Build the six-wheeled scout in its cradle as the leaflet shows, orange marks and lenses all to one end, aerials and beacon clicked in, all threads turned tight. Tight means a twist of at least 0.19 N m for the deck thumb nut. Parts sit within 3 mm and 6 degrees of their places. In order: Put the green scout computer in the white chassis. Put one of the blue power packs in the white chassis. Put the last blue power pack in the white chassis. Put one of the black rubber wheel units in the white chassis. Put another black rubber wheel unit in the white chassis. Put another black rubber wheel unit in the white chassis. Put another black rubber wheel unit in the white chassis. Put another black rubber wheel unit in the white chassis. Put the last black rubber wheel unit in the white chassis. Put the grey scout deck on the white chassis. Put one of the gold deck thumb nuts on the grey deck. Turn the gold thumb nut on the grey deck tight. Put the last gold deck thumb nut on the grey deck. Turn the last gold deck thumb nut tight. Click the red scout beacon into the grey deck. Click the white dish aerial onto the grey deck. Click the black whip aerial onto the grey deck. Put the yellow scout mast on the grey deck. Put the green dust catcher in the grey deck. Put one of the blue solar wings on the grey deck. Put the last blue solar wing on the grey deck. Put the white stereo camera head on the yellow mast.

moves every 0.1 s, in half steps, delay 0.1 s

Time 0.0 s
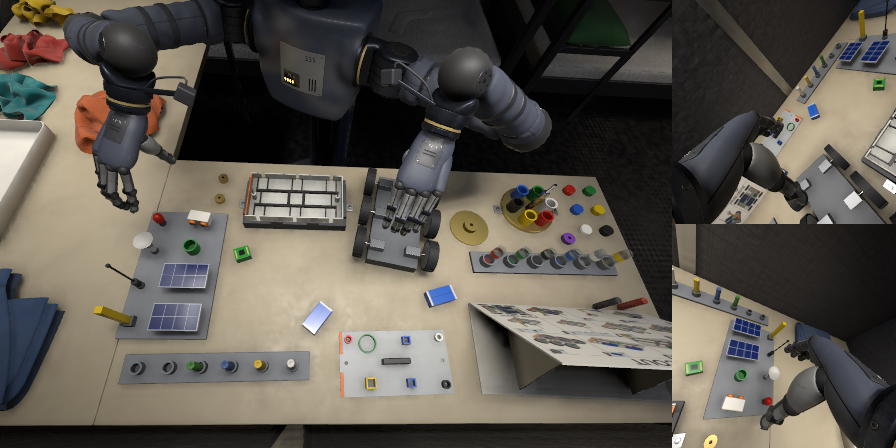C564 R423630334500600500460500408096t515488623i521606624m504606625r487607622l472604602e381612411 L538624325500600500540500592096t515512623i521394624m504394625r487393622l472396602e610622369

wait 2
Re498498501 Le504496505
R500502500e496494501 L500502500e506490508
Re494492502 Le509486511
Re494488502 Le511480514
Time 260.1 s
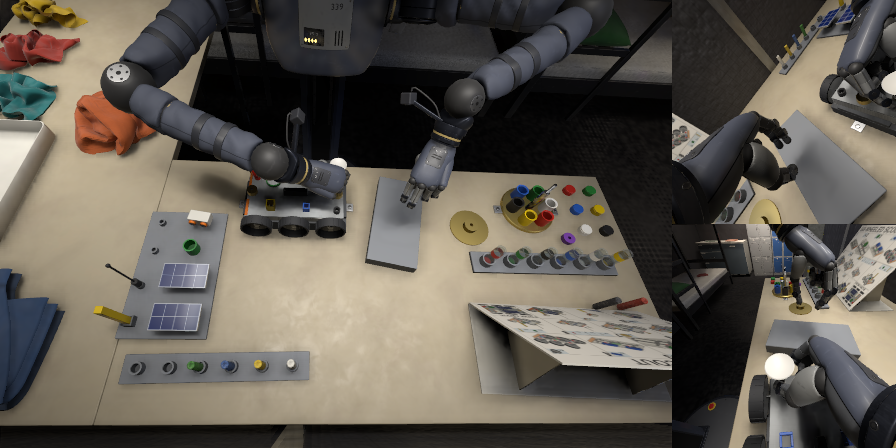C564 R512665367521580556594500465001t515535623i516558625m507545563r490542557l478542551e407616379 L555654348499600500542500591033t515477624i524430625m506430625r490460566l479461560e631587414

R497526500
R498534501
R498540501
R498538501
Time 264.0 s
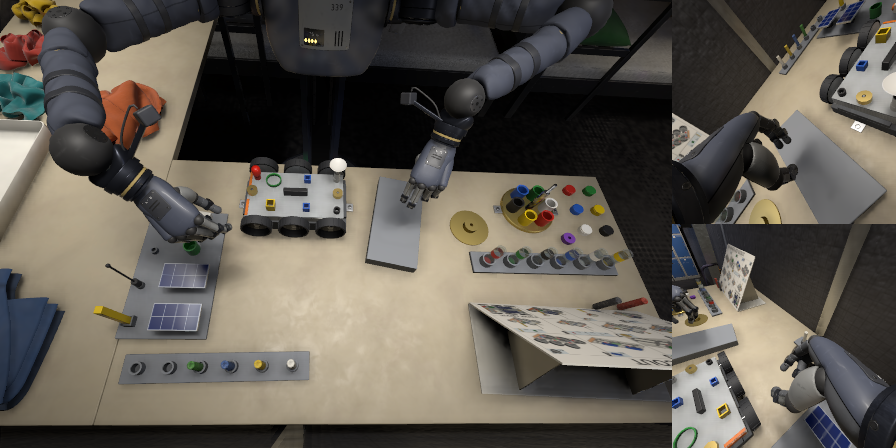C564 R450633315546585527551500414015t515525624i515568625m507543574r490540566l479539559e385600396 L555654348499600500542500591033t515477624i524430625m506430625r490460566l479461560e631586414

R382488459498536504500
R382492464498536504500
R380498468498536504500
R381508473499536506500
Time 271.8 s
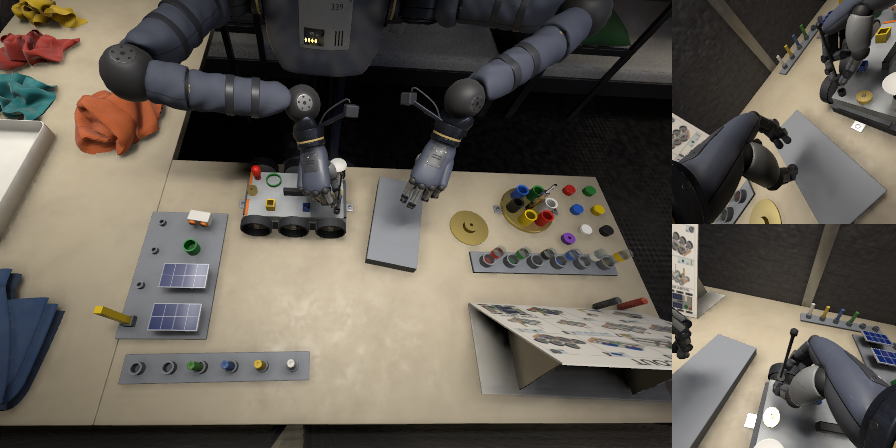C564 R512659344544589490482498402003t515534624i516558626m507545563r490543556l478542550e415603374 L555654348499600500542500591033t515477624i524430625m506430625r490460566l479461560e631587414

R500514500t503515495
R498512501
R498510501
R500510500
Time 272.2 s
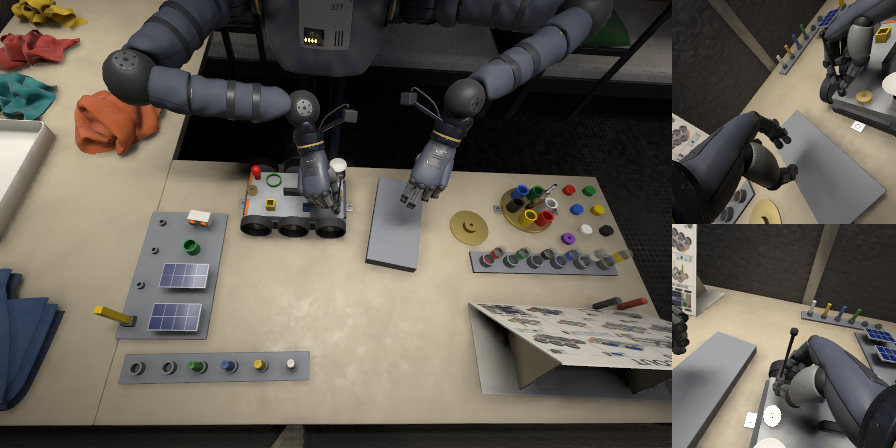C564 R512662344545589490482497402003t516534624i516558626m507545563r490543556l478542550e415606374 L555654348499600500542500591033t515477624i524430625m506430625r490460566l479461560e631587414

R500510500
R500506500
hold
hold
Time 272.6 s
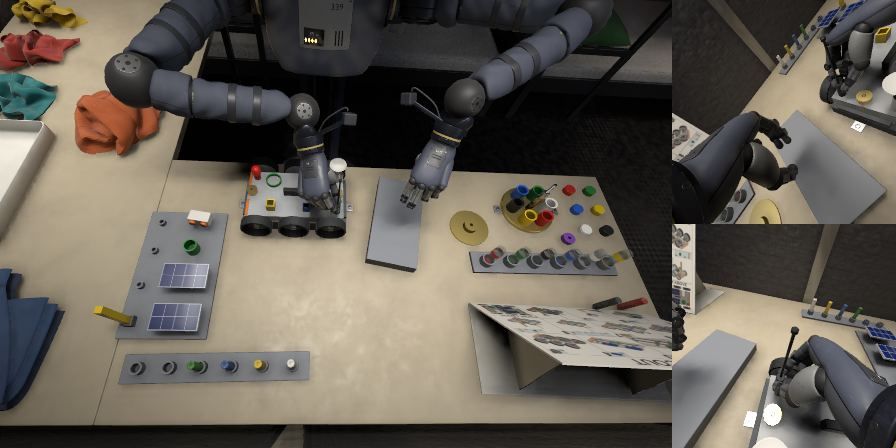C564 R512664344545589490482497402003t516534624i516558626m507545563r490543556l478542550e415607374 L555654348499600500542500591033t515477624i524430625m506430625r490460566l479461560e631587414

hold
hold
R500500500t503524491i505476489m500500501r500500501l501499501
R500502500t505535483i508466480
R500508500t505536482i508465479l500500501
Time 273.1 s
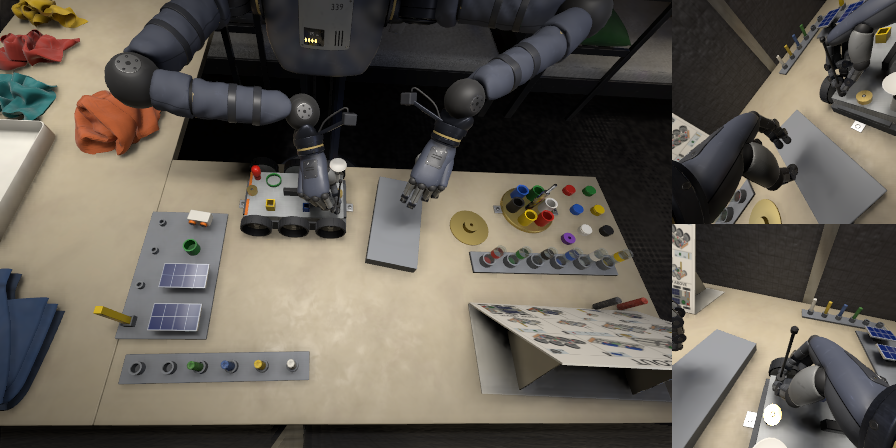C564 R512664344545589490482497402002t516534624i516558625m507545563r490543556l478542551e415607374 L555654348499600500542500591033t515477624i524430625m506430625r490460566l479461560e631587414

R500512500t505537481i508465479r499500499
R498518501m499500499e504502499
R498528501l500500499
R500534500
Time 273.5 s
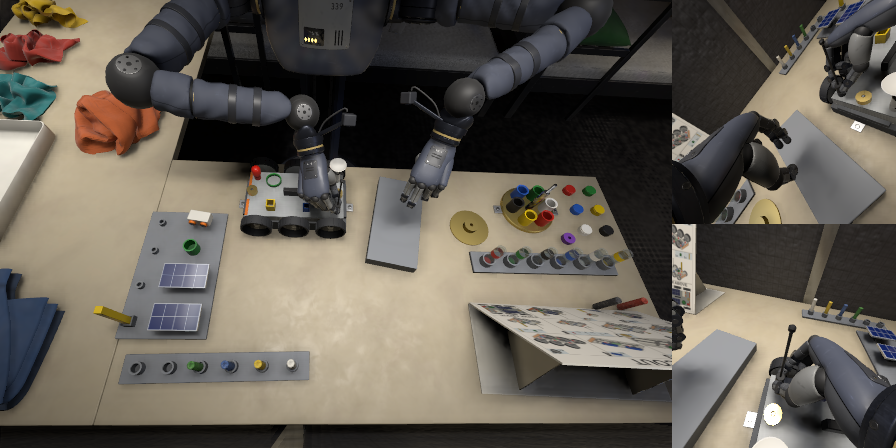C564 R512665344545588489482496402001t517535624i516557625m506545563r489543556l478542551e415607374 L555653348499600500542501591033t515477624i524430625m506430625r490460566l479461560e631587414

R500540500504500502500
R502540499
R502538499
R502528499
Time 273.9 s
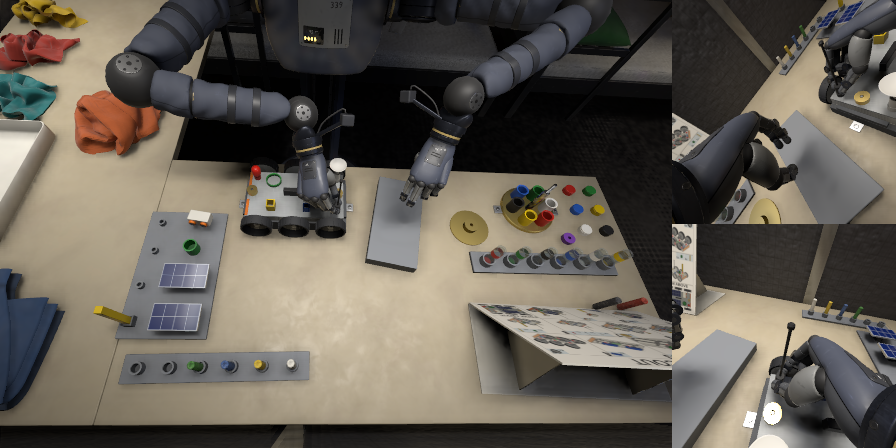C564 R512665344546588488482496402001t519535624i516557625m506545563r489543556l478542551e415608374 L555653349499600499542501591033t515477624i524430625m506430625r490460566l479461560e631587414

R502516499
R502506499
R502498499
R500494500
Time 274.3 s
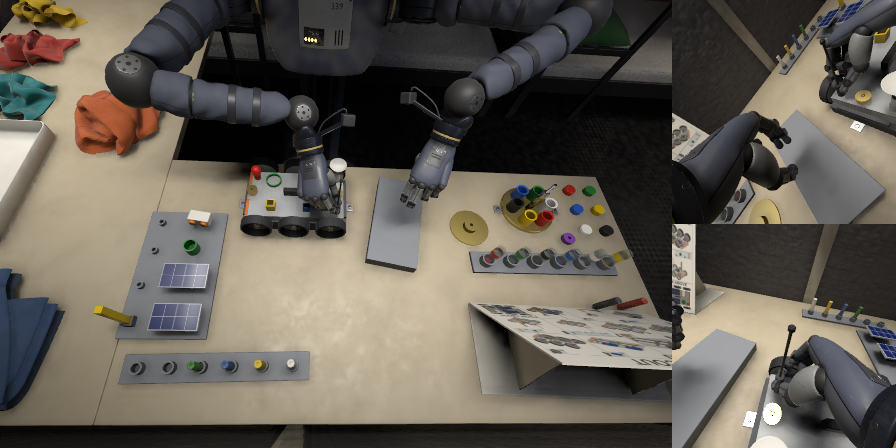C564 R512665344545589489482497402001t518534624i516557625m506545562r489543556l478542551e415608374 L555654348499600500542500591033t515477624i524430625m506430625r490460566l479461560e631587414

R500490500
hold
hold
hold
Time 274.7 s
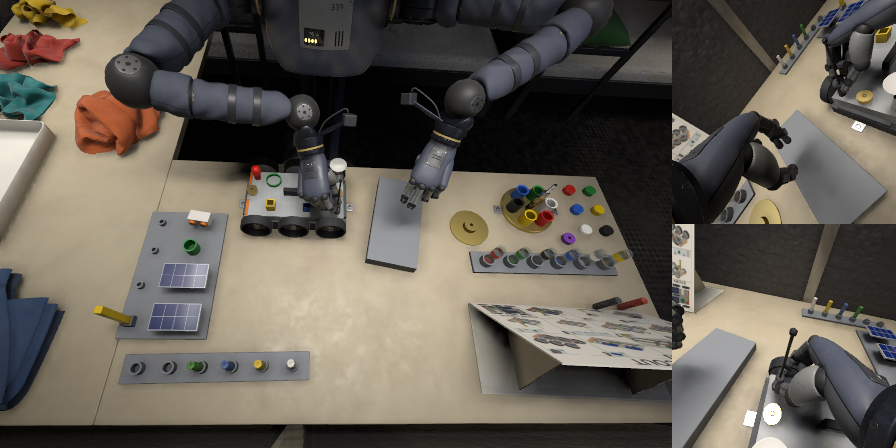C564 R512664344544589490482498402002t517534624i516557625m506545562r489543556l478542551e415607374 L555654348499600500542500591033t515477624i524430625m506430625r490460566l479461560e631587414

R500490500t502520493i504481492
Rt501500500i500499500
Rt500499500i499501500
R498490501t501498500i495503500
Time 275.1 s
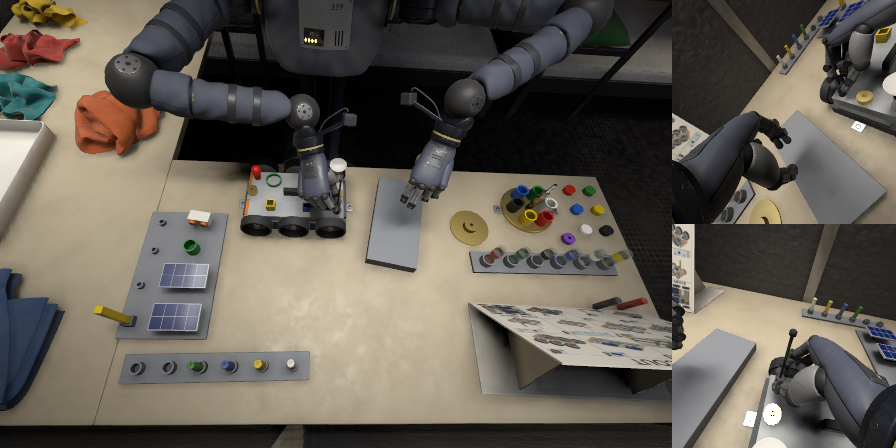C564 R512664344545589490482498402004t516532625i520557625m506545562r489543556l478542551e415607374 L555654348499600500542500591033t515477624i524430625m506430625r490460566l479461560e631587414

R493488503t501498499i499504499
R488484504t500493499i498508499m500500502r500499502l500499501e490482503
R485478504t499494500i498507500m500499507r501497503l501498505
R480474501t498497501m500499505r500498506l501499504
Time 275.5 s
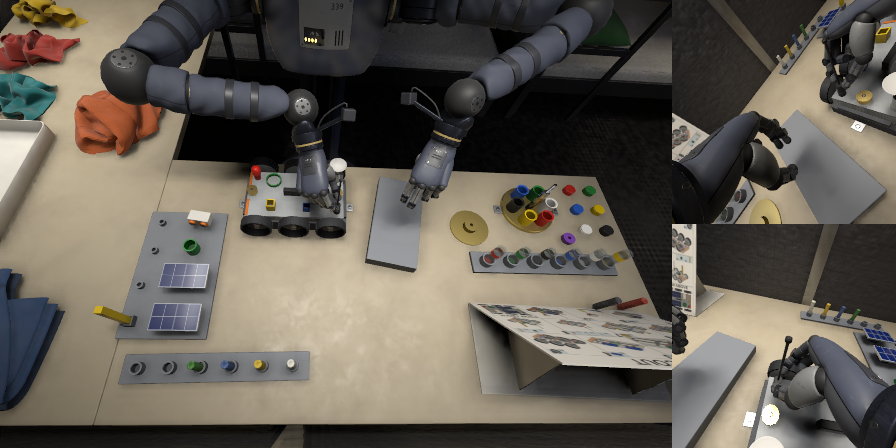C564 R510660345545589490482497402012t517528624i516564625m506545564r490542557l478541551e413604375 L555654348499600500542500591033t515477624i524430625m506430625r490460566l479461560e631587414

R461468490503500503500m500498505r500499504l501498504
R439462475502498506500t499500500i500501500m500498504l501499504
R415464458502496509500r500500502l501499504e434462540
R399472445502496512500m500500502r500500502l500501503e426460549
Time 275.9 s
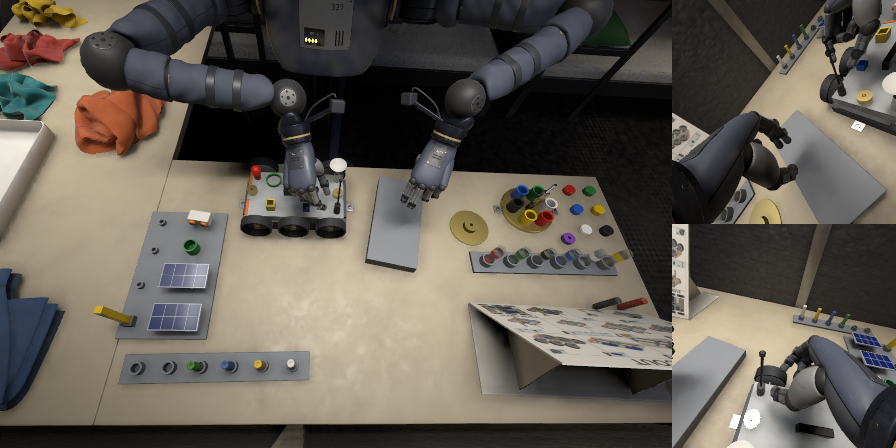C564 R500653341542590491483498401014t515526625i515568625m506542570r490540561l479539557e402597381 L555654348499600500542500591033t515477624i524430625m506430625r490460566l479461560e631587414

R393478437503494513500m500501502r500500502l500500502
R395482436503494513500r500500502
R396484435503496513500r500500502
R396488435501496514500m500501502r500500502e468484533
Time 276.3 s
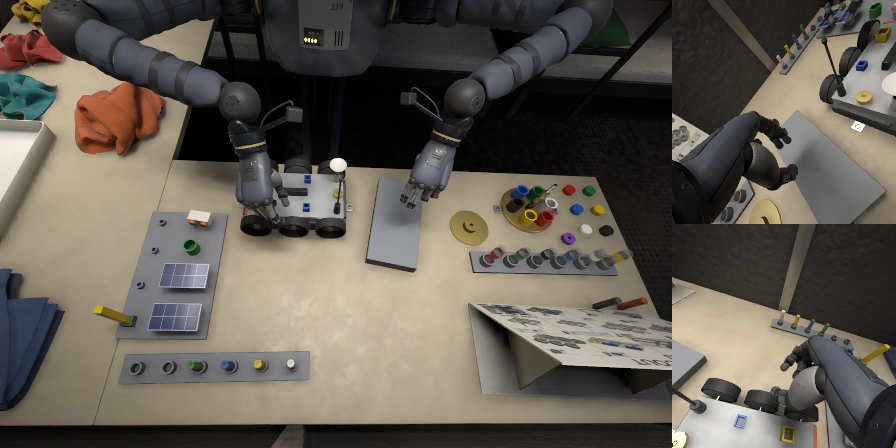C564 R476648328534594494487499401015t515525624i515568625m506542572r490540564l478539559e390593391 L555654348499600500542500591033t515477624i524430625m506430625r490460566l479461560e631587414

R396488435501494514500
R396488435501494514500
R396492435501494514500m500501501
R397494432501494514500
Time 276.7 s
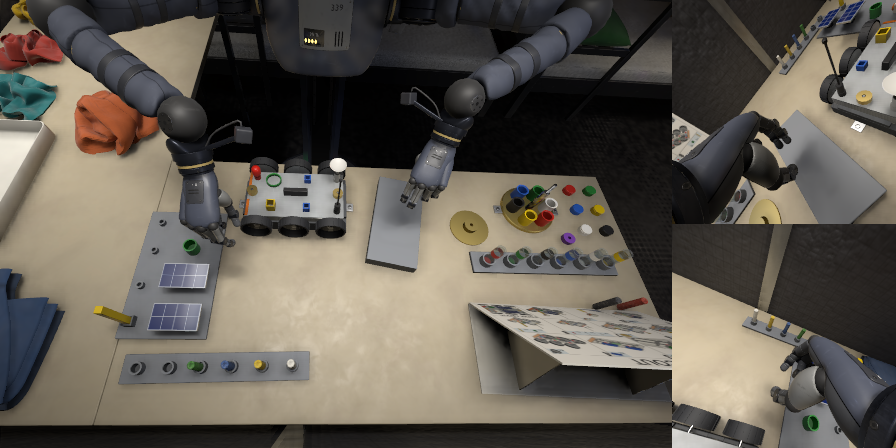C564 R453646313524597497491499400015t515525624i515568625m506543574r490540566l478539560e385591396 L555654348499600500542500591033t515477624i524430625m506430625r490460566l479461560e631587414

R397496432501494514500e502496499
R397498432500496516500
R398500433500496516500
R399504435501494514500
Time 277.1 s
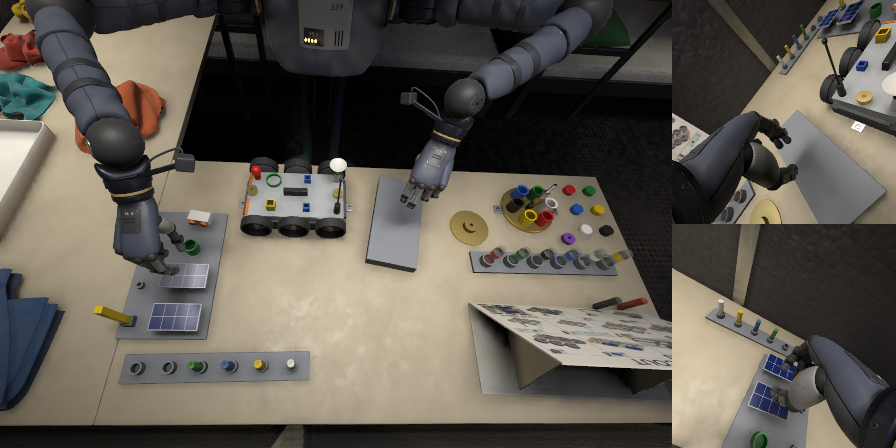C564 R430645298514599499495500400015t515525624i515568625m506543574r490540566l478539560e387592394 L555654348499600500542500591033t515477624i524430625m506430625r490460566l479461560e631587414

R402504435498494514500
R407508439498496514500
R420512449500496513500
R440516461500496510500
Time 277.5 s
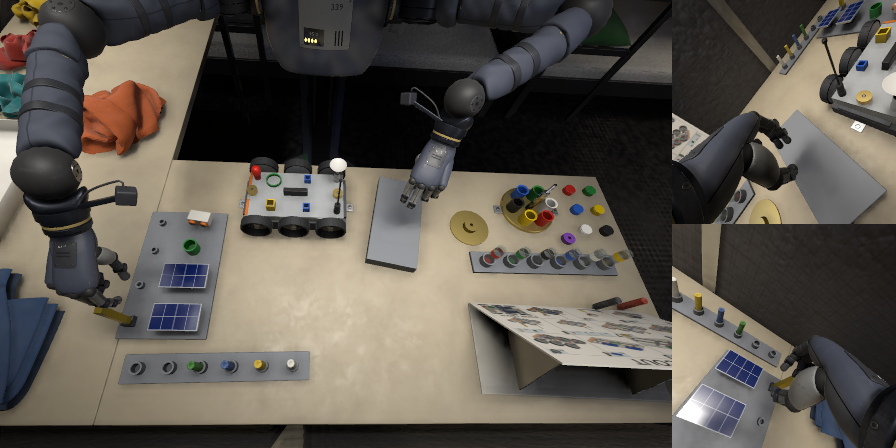C564 R409646285504600500499500400015t515525624i515568625m506543574r490540566l478539560e394596387 L555654348499600500542500591033t515477624i524430625m506430625r490460566l479461560e631587414

R463518476
R480516488498500504500
R491508495
hold
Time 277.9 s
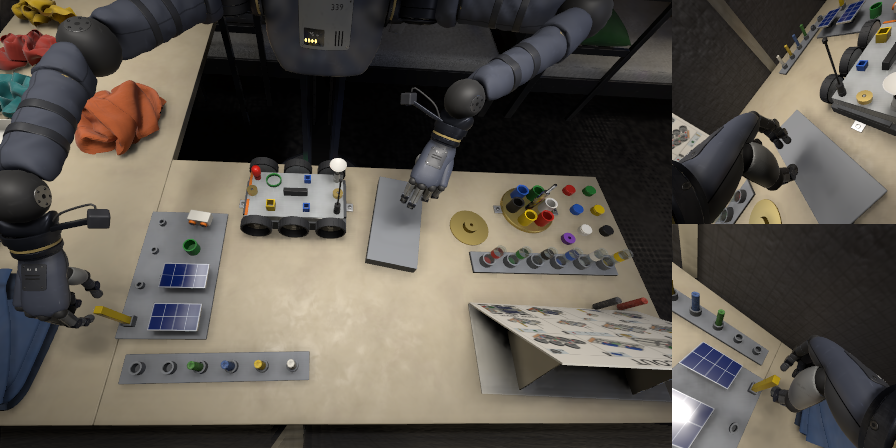C564 R401650280501600500501500400015t515525624i515568625m506543574r490540566l478539560e397599384 L555654348499600500542500591033t515477624i524430625m506430625r490460566l479461560e631587414

hold
hold
hold
hold
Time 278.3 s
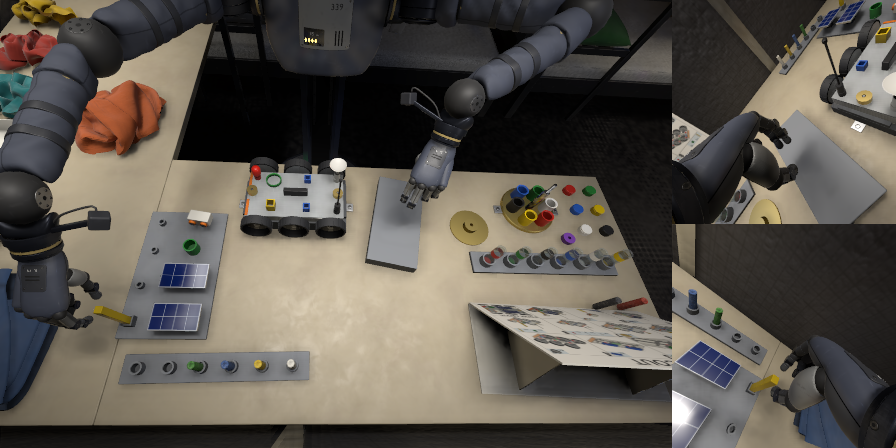C564 R401650280500600500500500400015t515525624i515568625m506543574r490540566l478539560e397599384 L555654348499600500542500591033t515477624i524430625m506430625r490460566l479461560e631587414

hold
R500516500e502502499
R502534499e503510497
R502540499e505514493
R502536499t500504500i500497500
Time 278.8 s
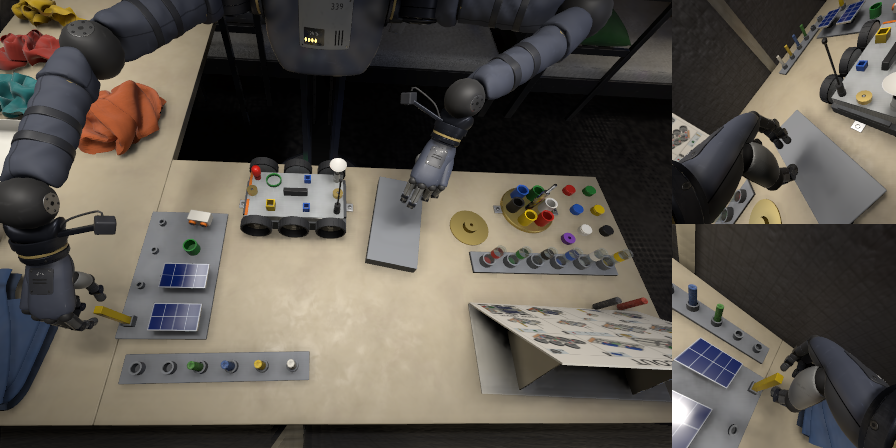C564 R401656280500600500501500400015t515525624i515568625m506543574r490540566l478539560e398601384 L555654348499600500542500591033t515477624i524430625m506430625r490460566l479461560e631587414

R500526500t500505500i500496500
R498516501i500496500
Rt500504500i500496500
R501502502t500503500i500496500
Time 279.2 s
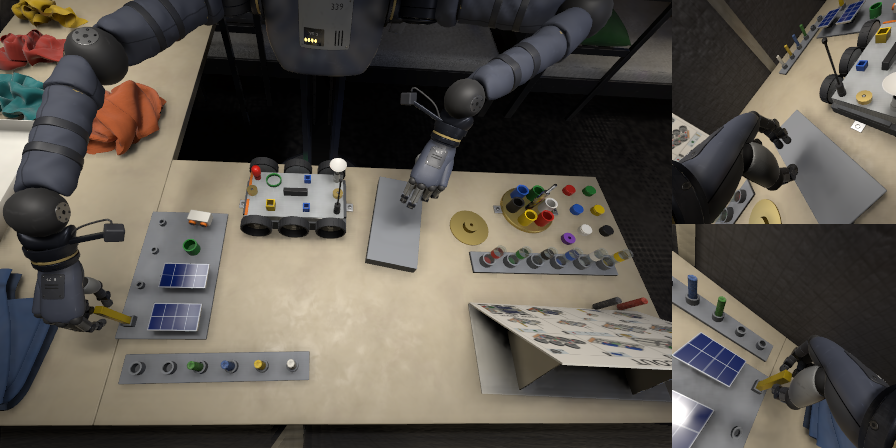C564 R401660280500600500501500400008t515530624i515564625m506543574r490540566l478539560e398603383 L555654348499600500542500591033t515477624i524430625m506430625r490460566l479461560e631587414

Rt500503499i500497499
R500500500t500507498i501493498m500500498r500500498l501501498
Rt499504500i500496500m500501500r500500501l501500500
Rt500498500i500502500r500500501
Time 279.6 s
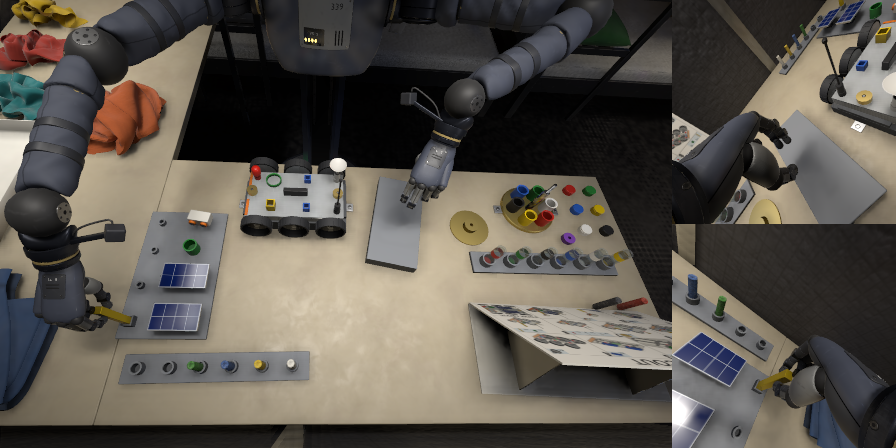C564 R401660280500600500500500400003t515534624i516560625m506544573r490540565l479539559e398603383 L555654348499600500542500591033t515477624i524430625m506430625r490460566l479461560e631587414

Rt501504499i501496499m500500499r500501500l501500500
Rt502510496i502490496m500500497r500500497l500500497
Rt501513496i502487496
R500496500m500500497r500500497
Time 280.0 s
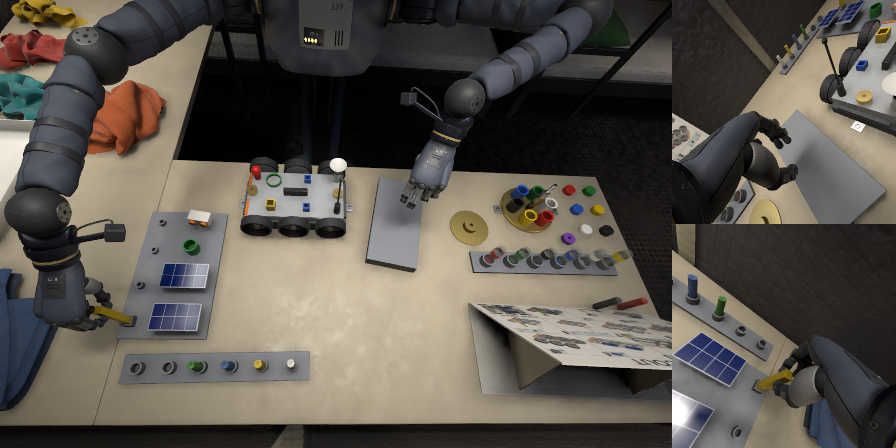C564 R401660280500600500500500400002t516535623i516559624m506544572r490540564l479539558e398603383 L555654348499600500542500591033t515477624i524430625m506430625r490460566l479461560e631587414

R500490500t501513496m500500497r500500497l501501497
R500484500i502488496m500500497
R500480500m500500497r500500497
R500478500m500500497r500501497l500500498
